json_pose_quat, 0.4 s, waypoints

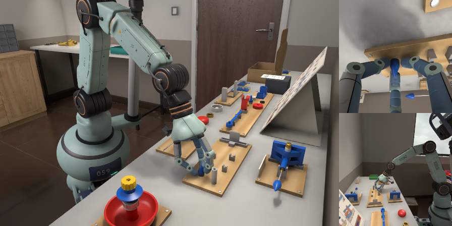R 541 114 809, 41 9 -91, 27 94 22, 22, tips 0 -19 146, 16 10 146, -17 9 146. Base. Camera 963 -249 1202, -78 50 -39, 55 84 -2
{"arm": {"position": [0.541, 0.114, 0.809], "rotation": [0.201, 0.158, 0.963, 0.079], "gripper": 0.022, "thumb": [0.000, -0.019, 0.146], "index": [0.016, 0.010, 0.146], "middle": [-0.017, 0.009, 0.146]}, "base": [0.000, 0.000, 0.000]}

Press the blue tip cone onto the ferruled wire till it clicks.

{"arm": {"gripper": 0.014, "thumb": [0.000, -0.015, 0.146], "index": [0.013, 0.008, 0.146], "middle": [-0.013, 0.007, 0.146]}}
